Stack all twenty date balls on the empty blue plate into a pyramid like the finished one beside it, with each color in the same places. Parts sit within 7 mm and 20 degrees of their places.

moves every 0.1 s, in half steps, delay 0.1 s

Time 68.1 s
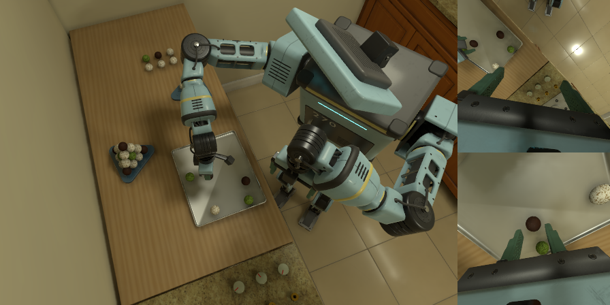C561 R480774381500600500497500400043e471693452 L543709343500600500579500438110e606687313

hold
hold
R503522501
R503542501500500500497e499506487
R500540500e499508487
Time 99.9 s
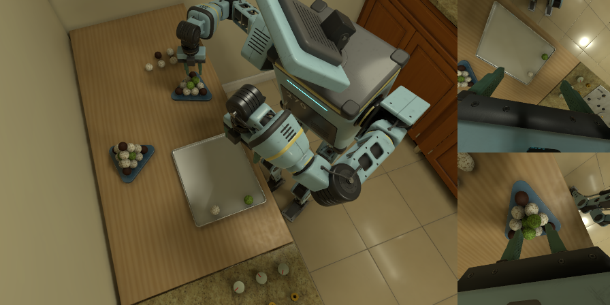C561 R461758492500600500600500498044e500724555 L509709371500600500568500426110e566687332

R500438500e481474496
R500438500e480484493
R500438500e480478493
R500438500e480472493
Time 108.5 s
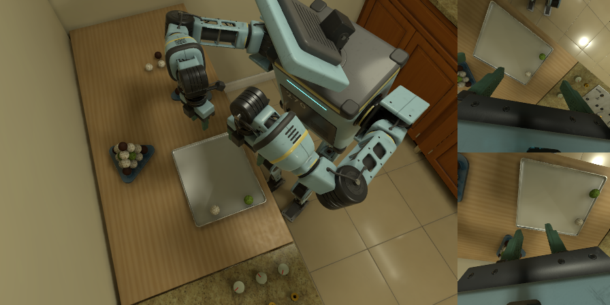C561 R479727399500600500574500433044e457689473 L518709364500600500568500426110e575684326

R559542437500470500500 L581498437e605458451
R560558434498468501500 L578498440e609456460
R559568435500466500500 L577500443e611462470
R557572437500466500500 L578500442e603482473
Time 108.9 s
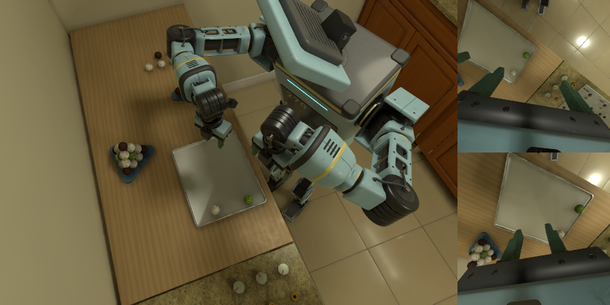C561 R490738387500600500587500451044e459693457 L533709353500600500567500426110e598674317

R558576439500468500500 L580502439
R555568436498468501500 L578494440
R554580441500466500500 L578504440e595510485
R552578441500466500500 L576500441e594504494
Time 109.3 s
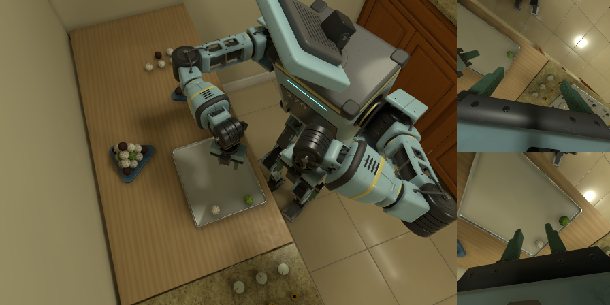C561 R504757372500600501597500477044e465702441 L552709338500600500568500426110e619677312

R554574441497468499500e540534436 L578498442e588516496
R552570441497468499500 L578500442e586530495
R548560445500468500500 L573500444500500500500e575530499
R539544457500470500500 L545502466e544516502
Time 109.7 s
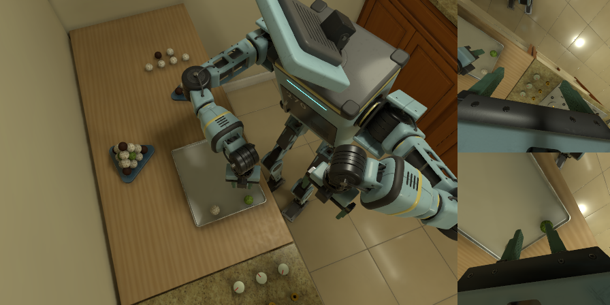C561 R514770361501600501600499498044e475709427 L567709327499600500568501426110e637682311

R529528470498476501500 Le513504501
R513514484498488501500 L499498503
hold
R500500500500500500500
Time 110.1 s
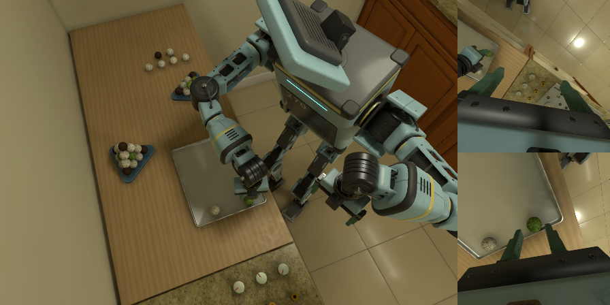C561 R518774357500600500600500510044e479711423 L568709325500600500568500426110e639682311

hold
R500502500
R499522498
R499542498500500500497
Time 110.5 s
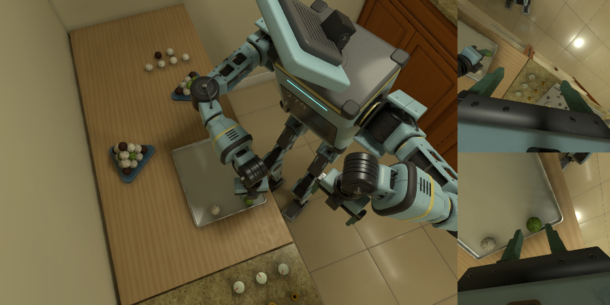C561 R518776356500600500600500510044e479712422 L568709325500600500568500426110e639682311

R501542497
R502528499500500500497
R500516500
R500508500500500500497
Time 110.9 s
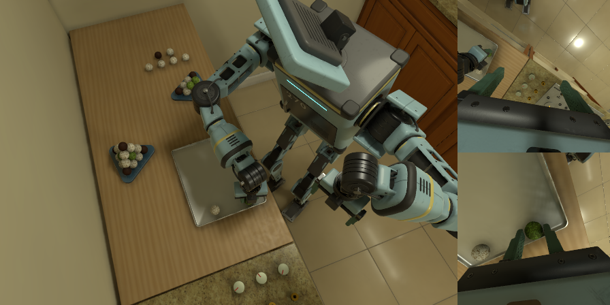C561 R518783356500600500600500510035e480716422 L568709325500600500568500426110e639682311

hold
R500500500500500500497
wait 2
R496480506
R487458516500498500500
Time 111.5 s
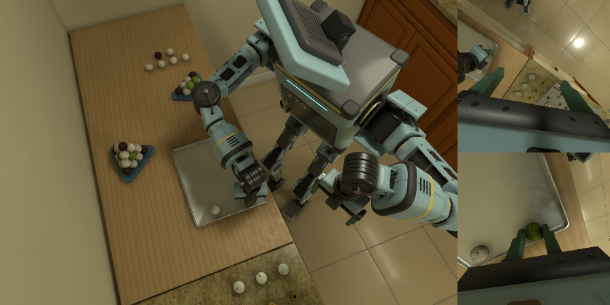C561 R518781357500600501600500510033e479716423 L568709325500600500568500426110e639682311

R467454536500492500500
R450464560500486500500
R441472574500484500497e439476575
R439476581500482500496e442476582
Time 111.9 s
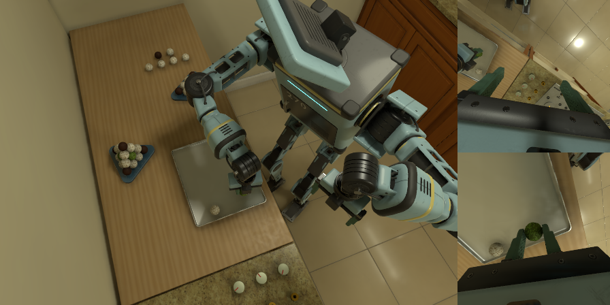C561 R508773368500600500598500518033e469711434 L568709325500600500568500426110e639683311

R438480584500482500508e448482588
R439480586502482499500
R441482587502482499500
R442484589502482499500
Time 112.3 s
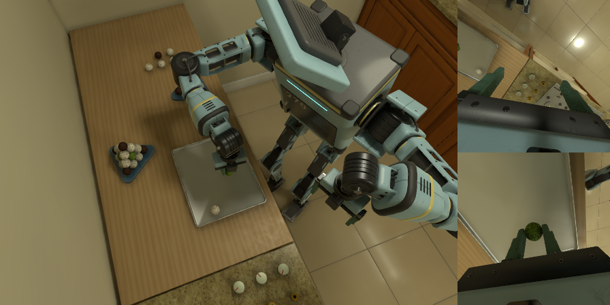C561 R496769384500600500595500530032e458708455 L568709325500600500568500426110e639682311

R444486590500482500500
R447488591500484500500e482488603
R447488591503484501500
R448486593503482501500
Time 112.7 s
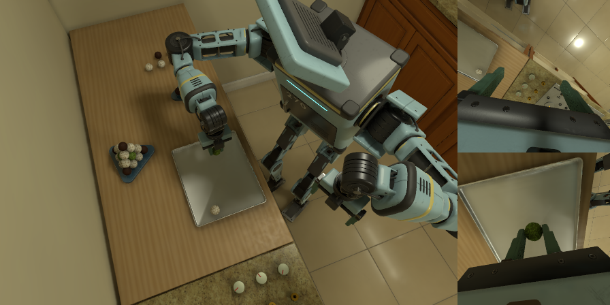C561 R484766404500600499591500542032e454706478 L568709325500600500568500426110e639683311

R450488594500482500500
R453490595500482500500
R456490596502482499500
R457490596502484499500
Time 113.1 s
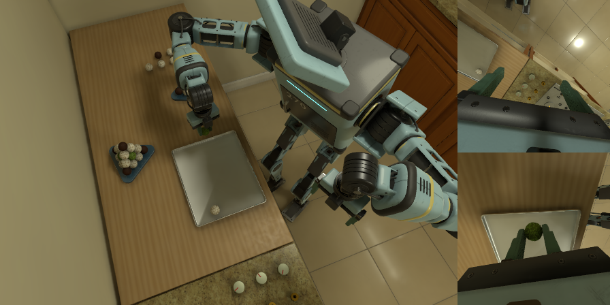C561 R474764425500600499584500555032e457706503 L568709325500600500568500426110e639683311

R460492597501484502500e538496605
R461494599501482502500
R463494600502482499500
R466494601502482499500
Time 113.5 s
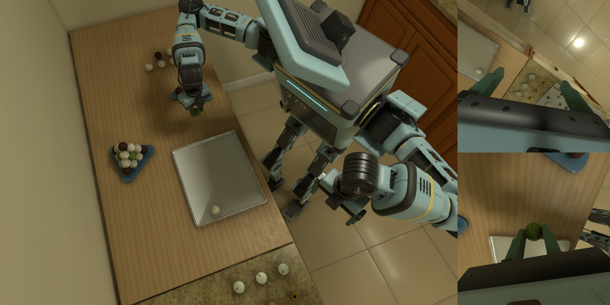C561 R465762446500600500576500565032e467706526 L568709325500600500568500426110e639683311

R467496603500482500500
R468498602500482500500
R471500603503482501500
R473502602503482501500
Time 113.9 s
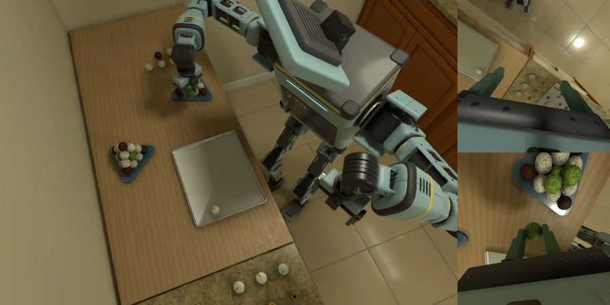C561 R457761471500600500565500576032e482708544 L568709325500600500568500426110e639683311

R476504595500482500500e567512551
R481510584500482500500
R486516565500484500500
R491520544502488499500
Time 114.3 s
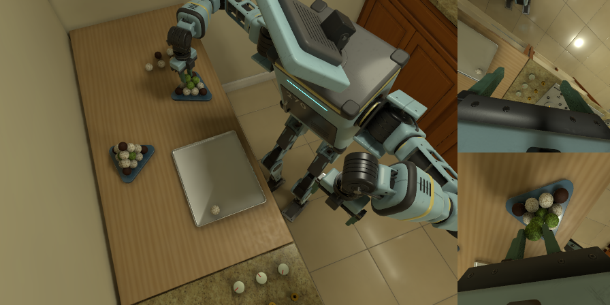C561 R453763488500600499556500583032e496710554 L568709325500600500568500426110e639682311

R495512521 L499500498
R498504505501498502500
hold
hold
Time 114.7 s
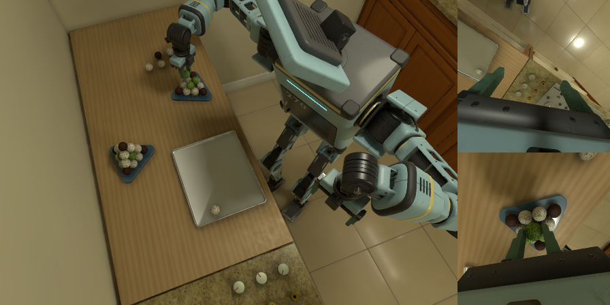C561 R452765492500600500552500585032e497709555 L568709325500600500568500426110e639682311

R500520500
R499540498
R499540498
R500528500
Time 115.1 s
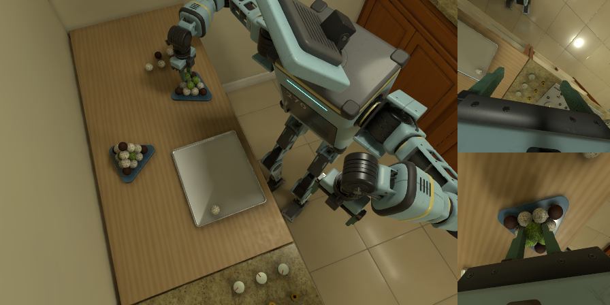C561 R452771492500600500552500585032e497709555 L568709325500600500568500426110e639682311

R500516500
R500508500
R500504500
R500502500500500500511
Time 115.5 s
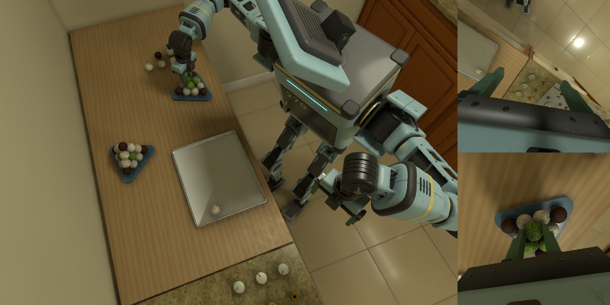C561 R452774492500600500552500585032e497709554 L568709325500600500568500426110e639682311

hold
hold
hold
hold
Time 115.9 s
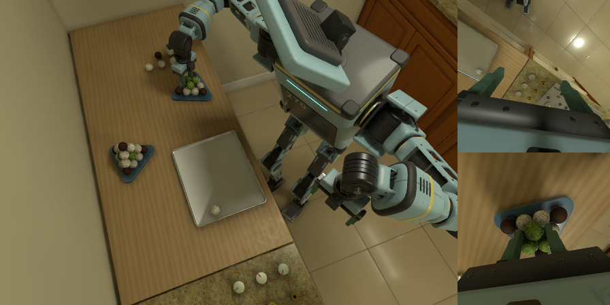C561 R452774492500600500552500585043e497709554 L568709325500600500568500426110e639682311

hold
R499478503e506506504
R498456511e514510508
R494454541
R491466572
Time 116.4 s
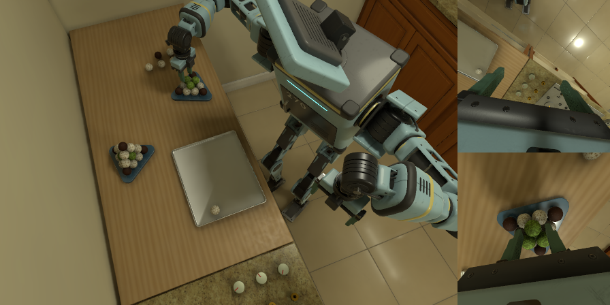C561 R452767496500600500552500585043e500710556 L568709325500600500568500426110e639683311

R488482592
R487500601e555504522
R486516602e550508517
R486524597e542504514
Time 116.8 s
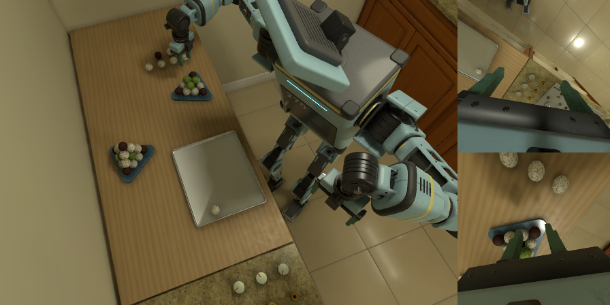C561 R448767519500600500552500585043e512711561 L568709325500600500568500426110e639683311

R487530589e531502509
R490536579502500499500e524506506
R492536559e514504503
R495528538
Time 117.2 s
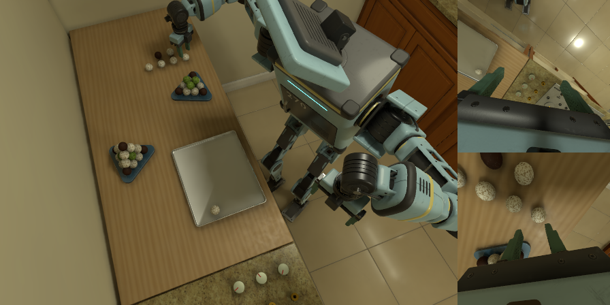C561 R446774534500600500552500585043e517712563 L568709325500600500568500426110e639683311

R496514519
R500506506
R500500500
hold
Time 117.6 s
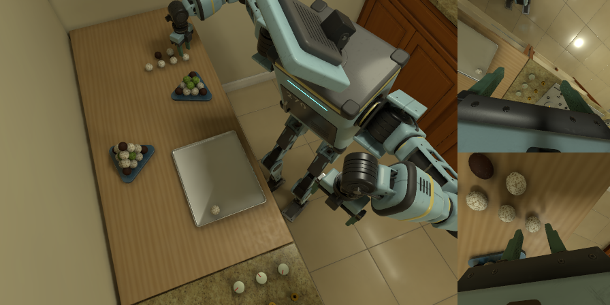C561 R446775536500600500552500585043e518712563 L568709325500600500568500426110e639682311

hold
hold
R499522496
R499542496500500500497
R499542498
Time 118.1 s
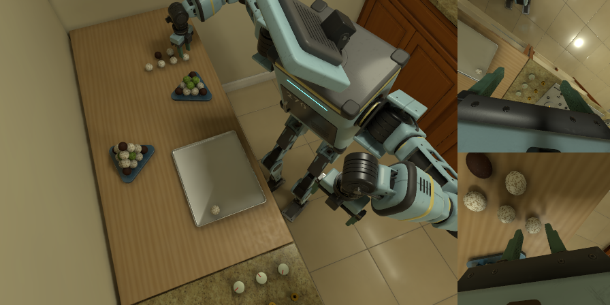C561 R446780536500600500552500585043e517712562 L568709325500600500568500426110e639682311

R500528500
R500516500500500500497
R500508500e497508499
R500504500500500500497
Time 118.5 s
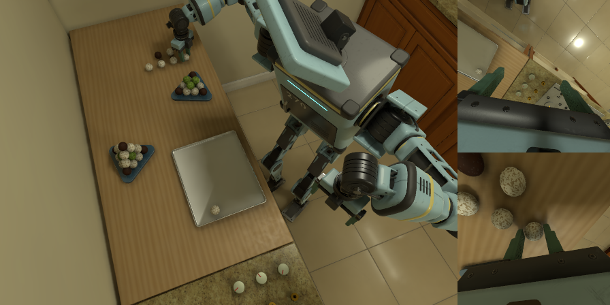C561 R446784535500600500552500585035e516713562 L568709325500600500568500426110e639682311

hold
R500500500500500500497
hold
R500496500
R501476497
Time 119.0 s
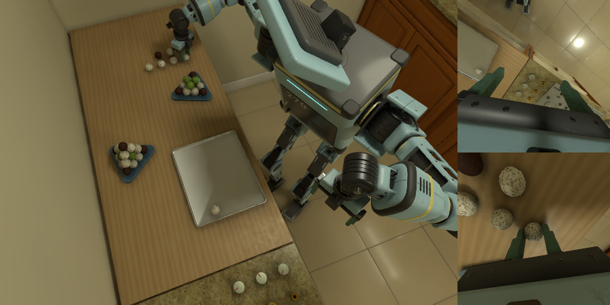C561 R446784535500600500552500585033e516713562 L568709325500600500568500426110e639682311

R503454490
R511440468
R523440442e504500500
R528448423
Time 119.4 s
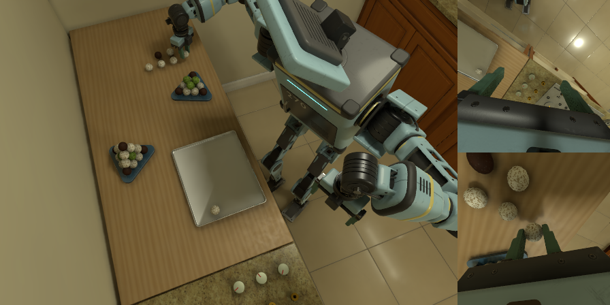C561 R447774531500600500552500585033e517711563 L568709325500600500568500426110e639683311

R533458412
R535468407
R536476405e469504493
R536482403
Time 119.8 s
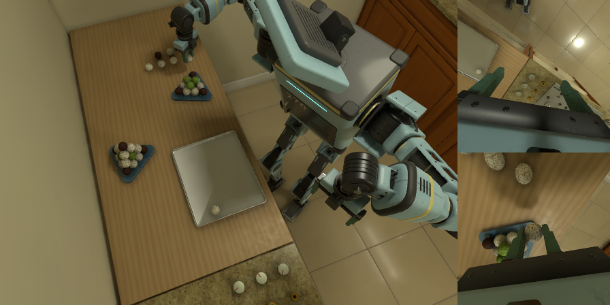C561 R455765512500600501552499585033e513711561 L568709325500600500568500426110e639683311

R536486403498500501500
R535494407
R531500418
R523508438
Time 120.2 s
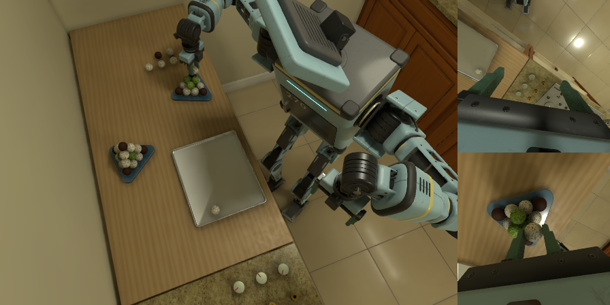C561 R464763489500600500552500585033e501709557 L568709325500600500568500426110e639683311

R516514458e468504484
R509512479
hold
R500500500
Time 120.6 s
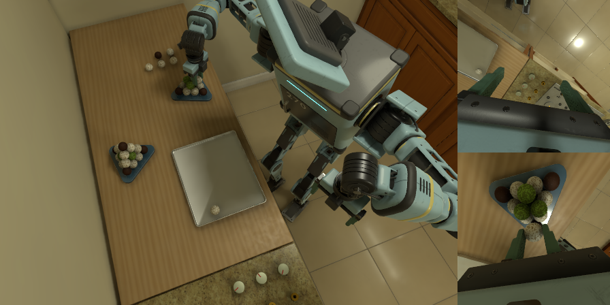C561 R466765483500600500552500585033e497710554 L568709325500600500568500426110e639683311

hold
R498504501
R498522501
R501540502
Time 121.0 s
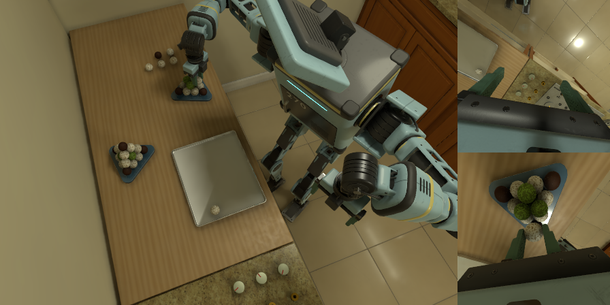C561 R466767484500600500552500585033e496709554 L568709325500600500568500426110e639683311

R500538500
R500526500
R500516500
R500510500
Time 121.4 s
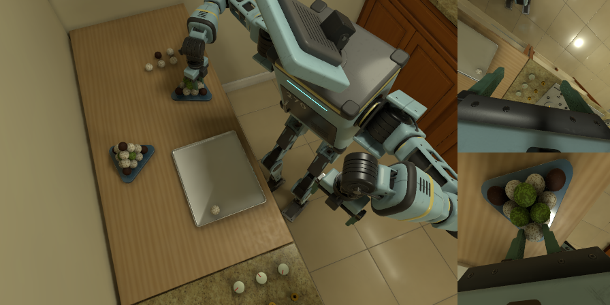C561 R466773484500600500552500585033e496709554 L568709325500600500568500426110e639683311

hold
R500502500500500500511
hold
hold
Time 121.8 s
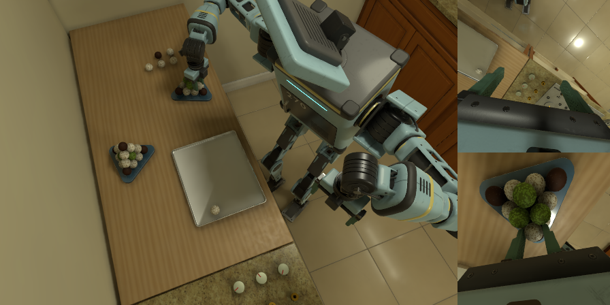C561 R466774484500600500552500585044e496709554 L568709325500600500568500426110e639683311

hold
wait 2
R498476501
R495452508
R478450532500510500500e525508514
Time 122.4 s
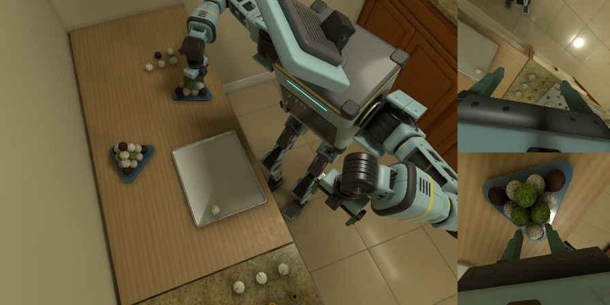C561 R465768485500600500553500585044e497709555 L568709325500600500568500426110e639683311

R458462559500520500500e534512517
R446482576499524498500e534506515
R440500583499524498500e532500516
R439510586500524500500e523500510
